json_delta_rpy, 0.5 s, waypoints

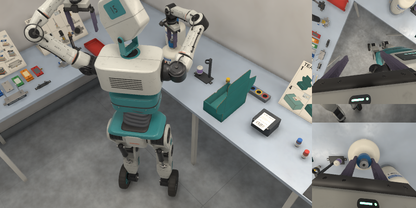R 555 -127 228, 0 1 -100, 73 68 1, 53. L 221 299 548, 0 0 -100, 0 -100 0, 128. Base. Camera -1013 -419 1413, 64 19 -75, 19 -98 -8

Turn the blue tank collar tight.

{"right": {"position": {"x": 2.2, "y": -0.3, "z": 0.6}, "rotation": {"roll": -0.4, "pitch": -0.3, "yaw": -57.4}, "grip": 0.34}, "left": {"position": {"x": 0.8, "y": 0.0, "z": -0.3}}}
